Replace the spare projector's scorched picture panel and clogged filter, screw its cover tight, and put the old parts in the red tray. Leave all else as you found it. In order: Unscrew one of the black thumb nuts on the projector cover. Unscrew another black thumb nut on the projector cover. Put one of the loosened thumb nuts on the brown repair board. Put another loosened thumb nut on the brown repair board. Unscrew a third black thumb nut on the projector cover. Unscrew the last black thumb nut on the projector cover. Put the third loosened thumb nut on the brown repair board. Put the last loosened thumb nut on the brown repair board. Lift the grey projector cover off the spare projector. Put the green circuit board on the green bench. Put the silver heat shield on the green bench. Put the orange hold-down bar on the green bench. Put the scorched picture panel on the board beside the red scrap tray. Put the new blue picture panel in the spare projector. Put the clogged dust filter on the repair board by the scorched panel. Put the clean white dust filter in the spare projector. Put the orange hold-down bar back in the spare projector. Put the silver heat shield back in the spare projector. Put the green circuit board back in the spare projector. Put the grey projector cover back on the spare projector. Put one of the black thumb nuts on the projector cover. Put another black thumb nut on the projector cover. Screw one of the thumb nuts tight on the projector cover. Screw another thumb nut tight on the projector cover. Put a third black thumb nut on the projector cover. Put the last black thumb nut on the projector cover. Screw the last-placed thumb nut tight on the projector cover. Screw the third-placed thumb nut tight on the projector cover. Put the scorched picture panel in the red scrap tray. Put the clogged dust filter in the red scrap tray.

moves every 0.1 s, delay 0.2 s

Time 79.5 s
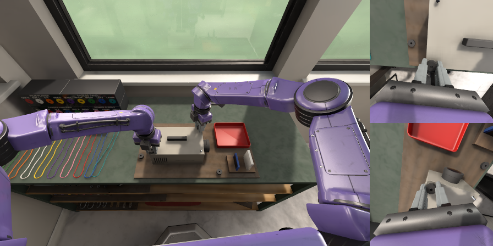C552 R516655360500600500564500423024e573565310 L463655329500600500599500512024e397569288 E494552

R500500500500430500500 L500500500500430500500e508484502
R500500500500430500500 L500500500500430500500e508485502
R500500500500430500500 L500500500500430501500
R500500500500429500500 L500500500500430501500e510484502
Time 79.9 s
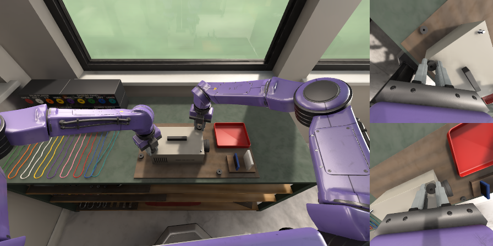C552 R516655360500600500600500496024e573565310 L463655329500600500558500582024e399564289 E494552

R500500500500429500500 L500500500500429500500
R500500500500430500500 L500500500500429500500
R500500500500430500504 L500500500500429500500e513481501
R500500500500430500500 L500500500500430500504
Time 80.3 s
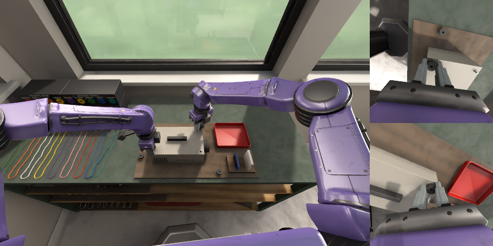C552 R516655360500600500570500572023e573565310 L463655329500600500478500597024e403557289 E494552

R500500500500429500500 L500500500500430500500e515481500
R500500500500429500500 L500500500500430500500
R500500500500429500500 L500500500500430500500e519480499
R500500500500430500500 L500500499500430500500
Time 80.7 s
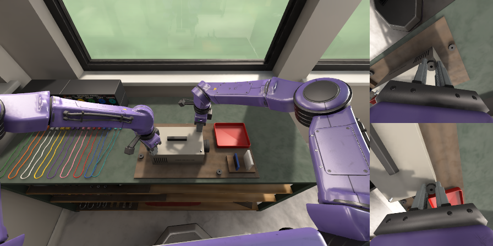C552 R516655360500600500493500600023e573565310 L463655329500600500413500549024e409551289 E494552

R500500500500430500500 L500500499500430500500e523480499
R500500500500430500500 L500500499500430500500
R500500500500429500500 L500500499500430500500e526481498
R500500500500429500500 L500500499500430500500
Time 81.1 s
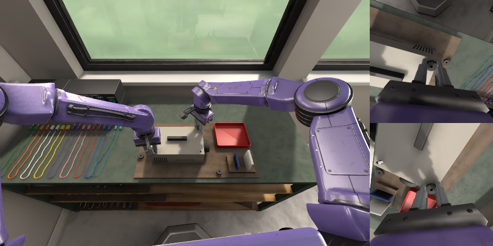C552 R516655360500600500422500562023e573565310 L463655329500600500405500468024e416543289 E494552

R500500500500442500500 L500500500500442500500
R500500500500464500500 L500500500500464500500
R500500500500484500511 L500500500500484500511
hold
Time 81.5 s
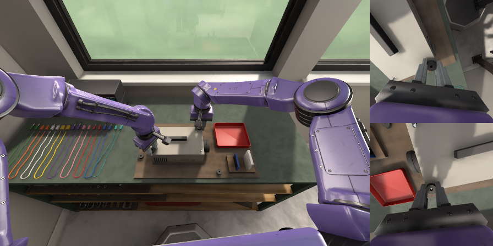C552 R516655360500600500400500490023e573565310 L463655329500600500454500411024e425538288 E494552

L500500500
hold
R500500500500513500500 L500500500500513500500e492505501
R500500500500535500500 L500500499500535500500
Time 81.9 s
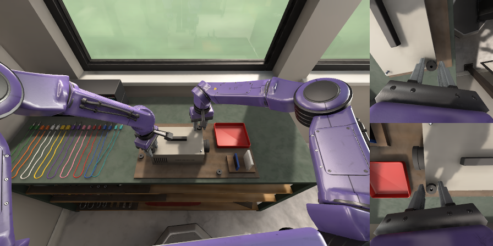C552 R516655360500600500402500482034e573565310 L463655329500600500461500408035e426537288 E494552

R500500500500555500500 L500500500500556500500e474516503
R500499500500566500500 L500499500500566500500
R500499499500569500500 L500500500500569500500e471522504
R500499499500570500500 L500500500500570500500
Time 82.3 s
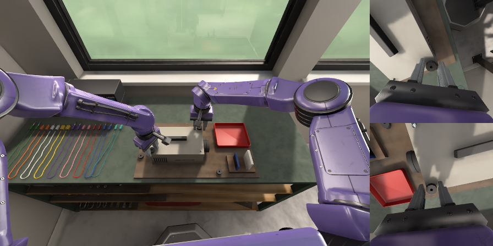C552 R516655360500600500403500524034e573565310 L463655329500600500426500432035e419541288 E494552

R500500500500571500500 L500500500500570500500e474523502
R500501500500571500500e498498500 L500500501500570500500
R500500500500571500500 L500500501500570500500
R500500500500570500500 L500500500500570500500e482521500
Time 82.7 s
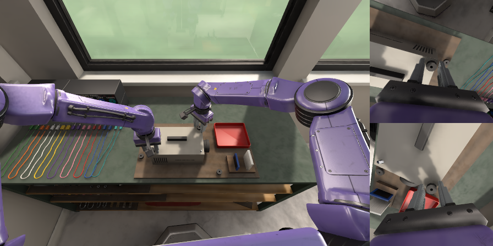C552 R516655360500600500453500588034e573565310 L463655329500600500400500509035e410549289 E494552

R500500500500570500500 L500500500500570500500
R500500500500570500500 L500500500500570500500e484521499
R500500500500570500500 L500500500500570500500
R500500500500570500500 L500500500500570500500e486520498
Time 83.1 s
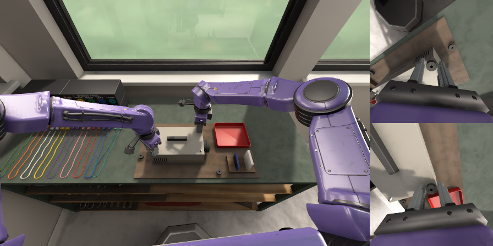C552 R516655360500600500534500594034e573565310 L463655329500600499440500580035e404556289 E494552

R500500500500570500500 L500500500500570500500
R500500499500571500500 L500500500500570500500e489518498
R500499499500571500500 L500500500500570500500
R500500500500571500500 L500500499500570499500e491518498
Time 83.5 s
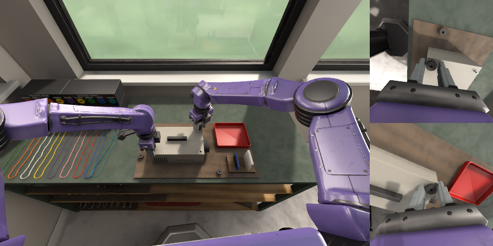C552 R516655360500600500593500538034e573565310 L463655329500600500519500598035e400562289 E494552

R500500500500570500500 L500500500500570499500
R500500500500570500500 L500500500500571500500e491517497
R500500500500570500500 L500500500500571500500
R500500500500570500500 L500500500500570500500e494517498
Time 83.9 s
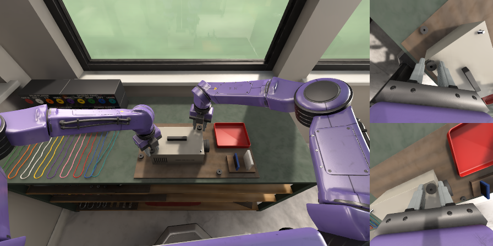C552 R516655360500600500590500456034e574565310 L463655329500600500586500551035e397568288 E494552

R500500500500570500500 L500500500500570500500
R500500500500570500500 L500500500500570500500e494515497
R500500499500571500500e498498500 L500500500500570500500
R500500499499571500500 L500500499500570499500
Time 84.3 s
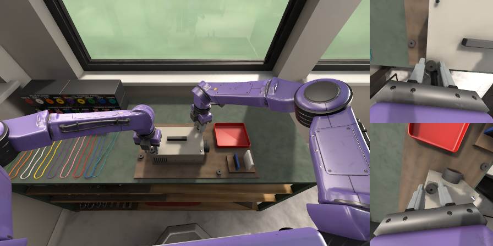C552 R516655360500600500528500404034e574565310 L463655329500600500596500470035e395574287 E494552

R500499499499558500500 L500500500500558499500
R500499500500535500500 L500500500500536500500
R500500500500515500500
hold
